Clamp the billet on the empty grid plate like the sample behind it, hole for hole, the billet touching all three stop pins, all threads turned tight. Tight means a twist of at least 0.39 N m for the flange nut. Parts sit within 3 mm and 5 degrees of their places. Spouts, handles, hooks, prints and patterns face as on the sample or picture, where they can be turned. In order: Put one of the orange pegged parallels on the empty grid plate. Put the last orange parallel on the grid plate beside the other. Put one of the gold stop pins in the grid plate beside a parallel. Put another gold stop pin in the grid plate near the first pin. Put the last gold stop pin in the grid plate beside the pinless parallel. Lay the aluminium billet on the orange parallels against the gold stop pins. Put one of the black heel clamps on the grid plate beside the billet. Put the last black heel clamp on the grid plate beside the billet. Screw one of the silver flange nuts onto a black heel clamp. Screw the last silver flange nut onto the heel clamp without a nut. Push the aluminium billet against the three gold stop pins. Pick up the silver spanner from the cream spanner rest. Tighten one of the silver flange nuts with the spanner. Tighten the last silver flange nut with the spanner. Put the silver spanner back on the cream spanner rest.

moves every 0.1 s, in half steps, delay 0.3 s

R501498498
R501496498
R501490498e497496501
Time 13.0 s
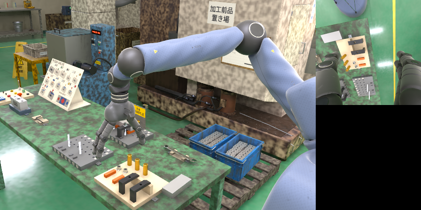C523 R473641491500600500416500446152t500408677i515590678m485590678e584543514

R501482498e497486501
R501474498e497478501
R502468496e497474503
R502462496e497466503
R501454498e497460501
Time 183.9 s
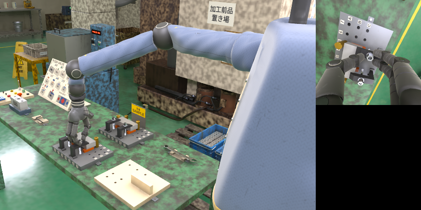C523 R413684579499600498455498411022t500477676i515522678m485522678e515556588

R500496496502430501500
R496494494502410501500
R500498496502400501500e479470478
R497494497500398500500
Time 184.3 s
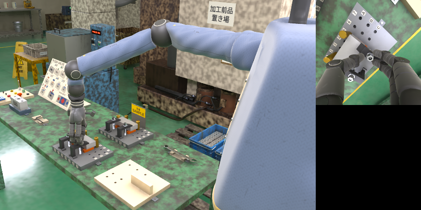C523 R413684579500600499491499400022t500477676i515522678m485522678e513552586

R499494497500398500500
R498494495500398500500
R500498496500398500500e476470473
R499496493499398502500
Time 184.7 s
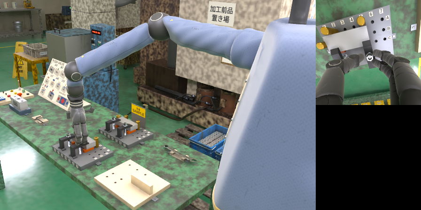C523 R412684579500600500556500417022t500477676i515522678m485522678e510544583

R500496496499398502500
R502496494500404500500
R502496494500440500500
R502496496500476500500
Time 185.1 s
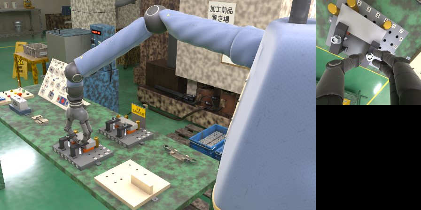C523 R411684578499600500597501476022t500477676i515522678m485522678e506536578

R503498499
hold
R501496498500494500500
R502496496500460500500
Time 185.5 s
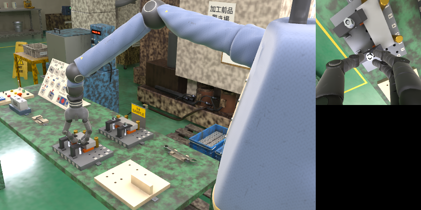C523 R412684578499600500598501522022t500477676i515522678m485522678e504532575

R502496494500424500500t500503500i500497500m500497500
R503496493500404500500t500504500i500496500m500496500
R502496494500402500500m500496500
R504498495498404499500t500504500i500496500m500496500
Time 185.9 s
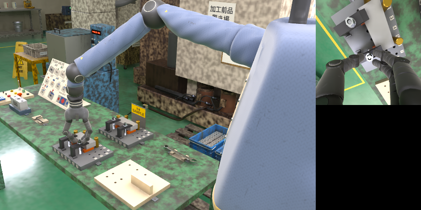C523 R412684578500600500594500533022t500477676i515522678m485522678e503531574

R506498496498410499500t500504500i500496500m500496500e502516505
R503498497499430502500i500496500m500496500e504520510
R503496497500456500500t500499500i500496500m500496500e504524510
R502496496500492500500i500496500m500496500e507534516
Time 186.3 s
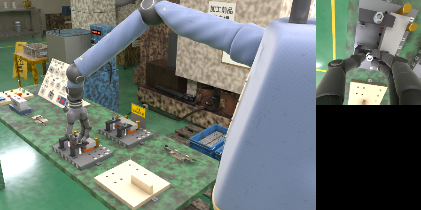C523 R412684577500600500552500586013t500482676i515518678m485518678e502528572

R502498496500524500500i500496500m500501500e511544522
R501498498500562500500i500495500
R498498499500594500500i500495500
R498498499502610501500i500498500m500499500
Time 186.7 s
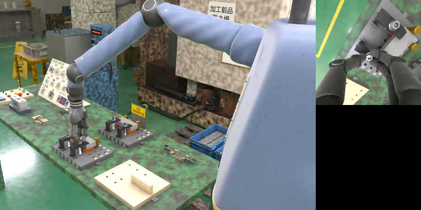C523 R412684577500600499521501598008t500482676i515513678m485514678e504531575

R501498498503614499500t500503499i500499499m500497499
R501498498501614498500t500506498i500497498m500493498
R499498497500614500500t500508497i500496497m500492497
R502498496502612501500
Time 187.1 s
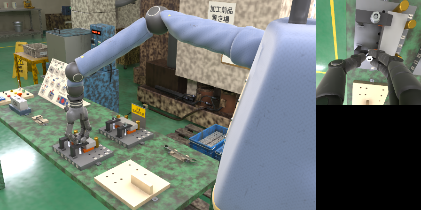C523 R412684578499600500571501570008t500482676i515509678m485516678e508539581

R502496496502610501500i500496498m500492497
R502496496500602500500
R501496498500596500500i500496499e497528501
R501496498500592500500
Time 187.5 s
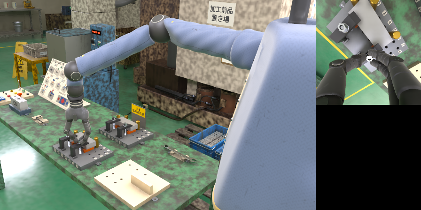C523 R412684579499600500600501496005t500484676i515508677m485515678e511549585

R502496496502598501500e497528497
R502498496502604501500
R501496498502608501500
R501498498500608500500
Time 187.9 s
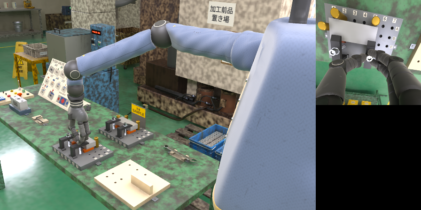C523 R412684579500600500574500432005t500484675i515508677m485515678e513554587

R501498498500606500500
R502496496502604501500e500530500
R502496496503604499500
R502496496503604499500
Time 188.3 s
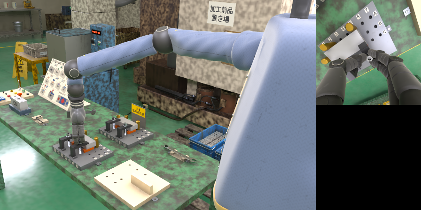C523 R413684579500600500507500400004t500484675i515508677m485515678e515561588

R502496496502604501500
R503498497502604501500
R503496497500604500500e495526496
R502496496501604498500
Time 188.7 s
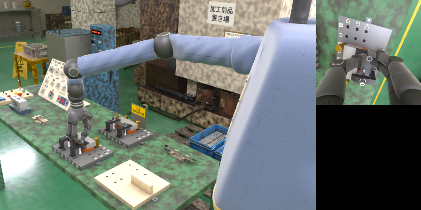C523 R413684579501600500437501422004t500484675i515508677m485515678e517567589

R502496496503604499500
R502498494503604499500
R504498495502602501500t500504499i500498499m500493498
R503498497502602501500t500501499i500499499m500498499e498520495
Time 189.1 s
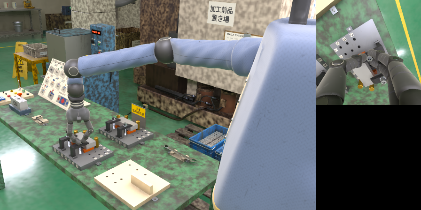C523 R413684578501600499401501485004t500484675i515508677m485515678e518573589

R503496497503598499500t500499500i500501500m500501500
R503498497501576498500t500497500i500502500m500502500e490504492
R503498497500550500500t500496500i500503500m500502500e493492497
R503496499500526500500t500498500
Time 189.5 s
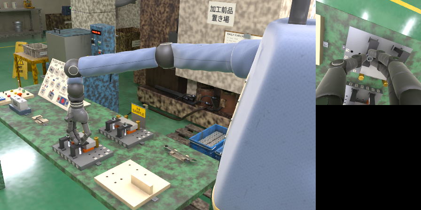C523 R413684577500600499417500556005t500484676i515508677m485516678e519578589

R504496500t500501500m500501500
Rt500501500
Rt500501500i500500499m500500499
Rm500499500
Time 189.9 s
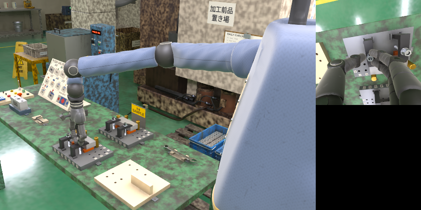C523 R413684577500600499446501584012t500481675i515511678m485519678e519577589

Ri500499499
R503496497502484501500e489488495
R503496497502462501500
R503496499500434500500
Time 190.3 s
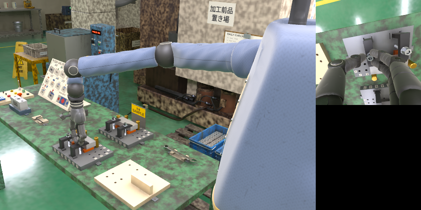C523 R413684577500600499447501585011t500482675i515513677m485519678e519577589

R504496500498412499500i500498499e488480493
R502496501500400500500i500497499
R500496500500398500500
R503496499500398500500i500496499e490476494
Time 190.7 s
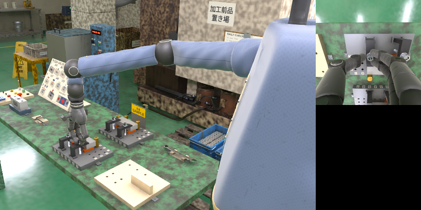C523 R413684577500600499427501569011t500482675i515513677m485518678e518574589

R502494501498396499500i500496499
R501494503498396499500
R500496500499396502500i500497499e488476493
R498496499499398502500
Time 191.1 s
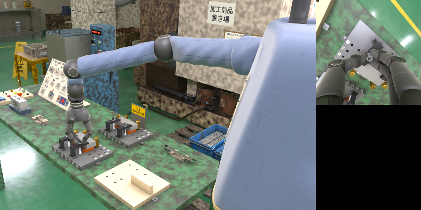C523 R413684578501600500400501503010t500482675i515513677m485518678e517568589

R500496500500396500500
R500496500500396500500e483474489
R497494501500394500500i500497499
R497496501500394500500
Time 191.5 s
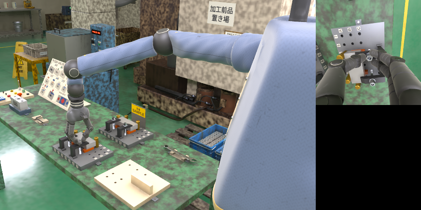C523 R413684578500600500425500434010t500482675i515512677m485518678e516562588

R496494498500392500500e481470484
R496496498500392500500
R497496497498392499500
R497496497497392501500i500495498e482472482
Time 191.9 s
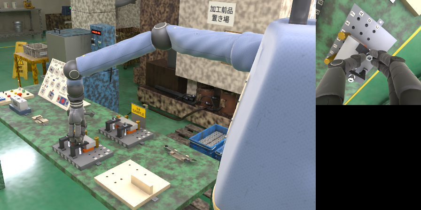C523 R413684579500600501491501400010t500482676i515512677m485518678e513555587

R498496495499392502500
R498496495499392502500i500494498
R498496495500390500500e474466472
R498496495500392500500
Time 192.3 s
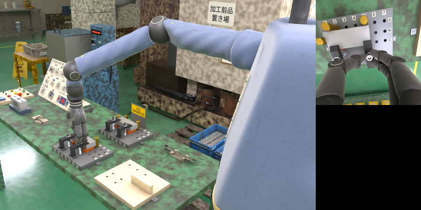C523 R412684579500600500564500423011t500482676i515513678m485518678e510548584

R499494493499392502500i500494498
R501496492499392502500
R501494492499392502500
R501496492500392500500i500495498e472468463
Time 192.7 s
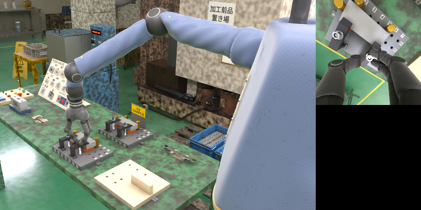C523 R412684578500600500600500490011t500482676i515513678m485518678e507539579

R501496492500396500500e476478469
R501496492498400499500t500502501i500499500m500495500e487496484
R507496494498406499500t500503501i500501501m500499500e494510498
R506498496500414500500t500503501e499512502
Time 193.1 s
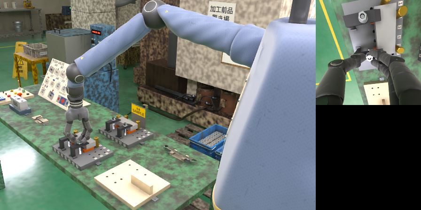C523 R412684578499600500578501563010t500482676i515511677m485518678e503531574

R504498495500436500500t500499500m500498499e500518504
R503498497500462500500t500502499i500496499m500495499e500524506
R502500496500496500500t500506497i500493497m500493498e507534516
R500500496500526500500t500509497i500492497m500492498e514548525
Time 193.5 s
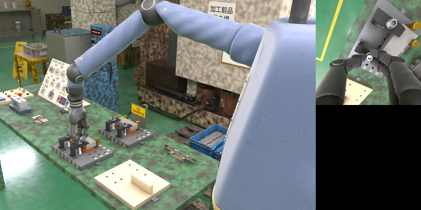C523 R412684577500600500520500598008t500484677i515513678m485517679e503529573

R499498497500564500500t500508497m500493497
R499498497500594500500
R499498497500608500500t500506497m500492497
R499498497500610500500
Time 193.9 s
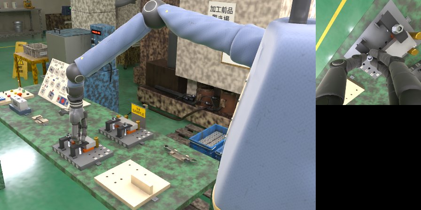C523 R412684577500600500512500599006t500485676i515512678m485516678e505533576

R499498497500610500500
R501498498500610500500
R501498498501610498500
R501498498501610498500e500544504
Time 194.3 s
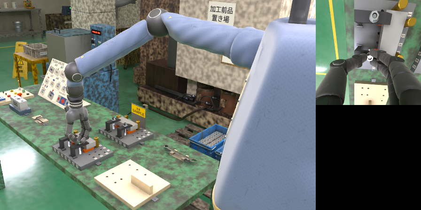C523 R412684577499600500574501567005t500486675i515511678m485515678e509542582

R501496498502610501500
R501496498502608501500
R503496499500602500500e499530502
R502498496500594500500
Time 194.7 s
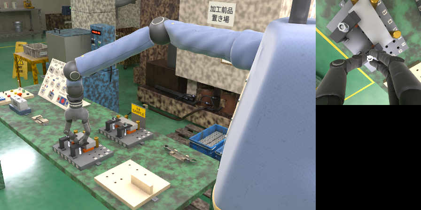C523 R411684578500600500600500496004t500486675i515511678m485514678e511551585

R502496496503594499500
R503496497501600498500
R503498497500606500500e500536500
R503496497502606501500
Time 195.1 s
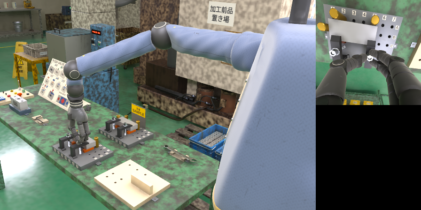C523 R412684579499600500572501430004t500486675i515511678m485514678e514556587

R504496495502606501500
R504498495502604501500
R504498495500604500500
R502498494500604500500e500530496
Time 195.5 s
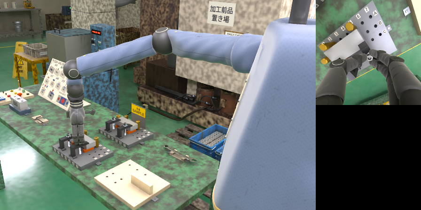C523 R412684579500600501507501400004t500486675i515511678m485513678e515562588

R503496493500604500500
R503496493503604499500
R503498493503604499500
R503498493502604501500
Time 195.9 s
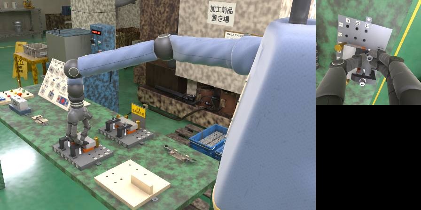C523 R413684579500600500437500422004t500485675i515510678m485513677e517569589

R503498493500604500500e496524494
R503498493500604500500
R501496492500602500500t500505498i500495498m500495498
R501496492501600498500t500502499i500498499m500498499
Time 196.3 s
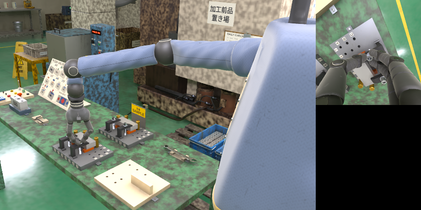C523 R413684578500600500401500486004t500485675i515510678m485513678e518575589

R500498494501596498500t500499500i500501500m500501500
R500498494502576501500t500497500i500502500m500501500e493504495
R502496496502550501500t500496500i500504500m500502500e494490498
R502496496500526500500i500504500
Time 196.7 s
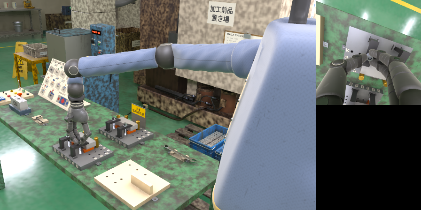C523 R413684577500600499417501556004t500486675i515511678m485515678e519579589

Rt500499500
R503498499i500503500m500500499
Rt500501500i500503501
hold
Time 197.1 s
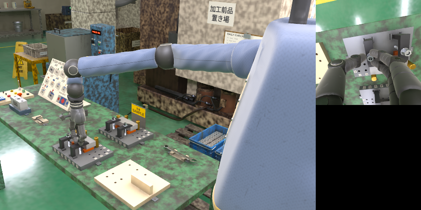C523 R413684577500600499446501584011t500482675i515513677m485518678e519579589

Ri500501501
R501496498502498501500t500496500i500508500m500503500e491490496
R502496501500492500500t500495501i500509500e491484496
R504496502500478500500e493486497
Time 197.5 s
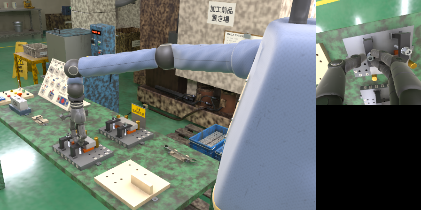C523 R413684577500600499447501584011t500483675i515515678m485518677e519579589

R504496502500456500500i500502500
R504496500500432500500t500498501i500499500m500501501
R503496499500412500500
R504496502500402500500e487476495
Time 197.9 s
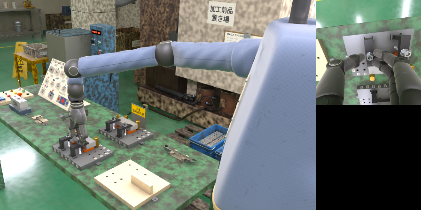C523 R413684578500600499438501578021t500478676i515523678m485521677e519576589

R502494501498398499500
R502496501498398499500
R500496500500396500500
R499496502499396502500e490472494
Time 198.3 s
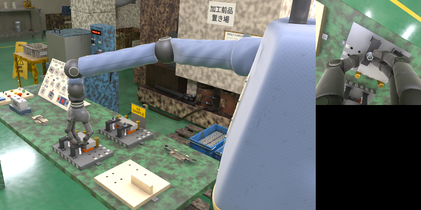C523 R414684578501600500403501525023t500477677i515522678m485522678e518572589

R500496500498398499500
R499494502500396500500
R498496499500396500500
R498496499499396502500e486474492
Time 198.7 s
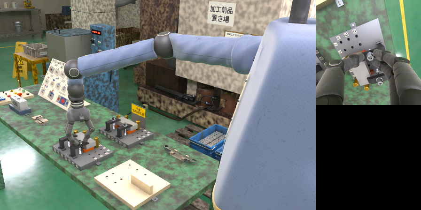C523 R414684579501600500412501453023t500477677i515522678m485522678e517566589

R499496497498396499500
R498496499500394500500
R496496498500392500500e481474484
R499496497500390500500
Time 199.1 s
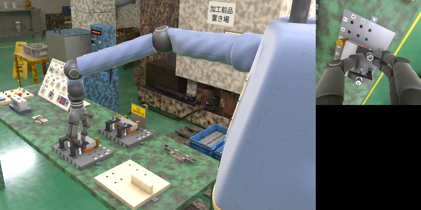C523 R413684579500600500467501406022t500477677i515522678m485521678e515560588

R498494495498392499500e479466483
R498494495497392501500
R498496495499392502500
R500498496500392500500
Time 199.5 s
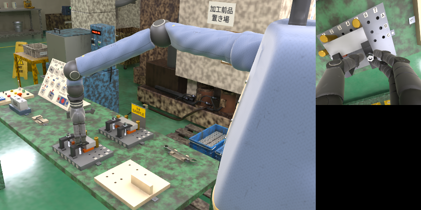C523 R412684580500600501543501410022t500477677i515522678m485522678e512553586

R500496494500392500500e477468476
R499494493499392502500
R502496494499392502500
R502496494500392500500t500504500i500497500m500496500
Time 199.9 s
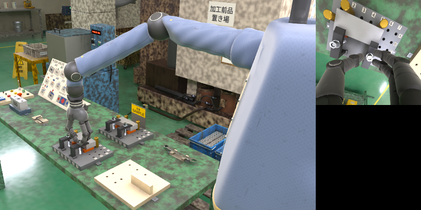C523 R412684579500600500594500466022t500477677i515522678m485522678e509545583

R502496494500392500500t500505500i500496500m500494500e474468468
R503496493500392500500t500505500i500496500
R504496495500398500500t500505500i500495500m500494500e488494487
R503496497498410499500t500505500i500496500m500494500e504528510
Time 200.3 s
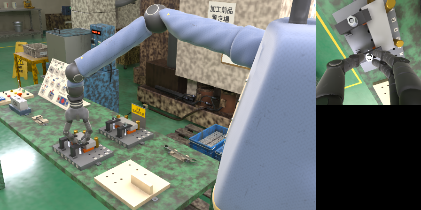C523 R412684578499600500591501542019t500479677i515521678m485520678e506536578

R505498498498434499500t500500499i500495500m500494500e508536516
R504498500500460500500t500499499i500495500m500499499
R503498499500492500500i500495500e492504493
R500496496500522500500i500495500e491512494
